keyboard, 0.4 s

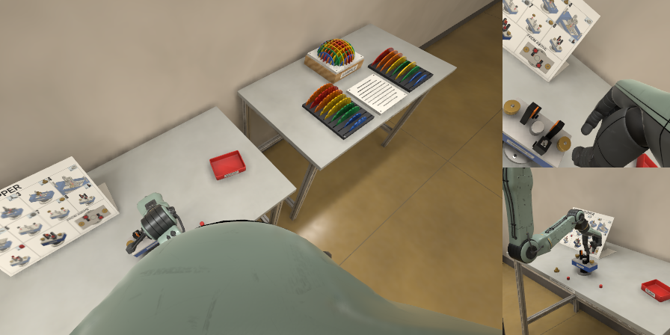R -330 818 298, -1 100 3, -62 -4 78, 10, tips 20 36 148, 21 77 150, 8 52 89, -13 48 79. Base. Camera 988, 0 85 53, 100 0 0

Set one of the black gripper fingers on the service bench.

> a37 f31 s12 e4
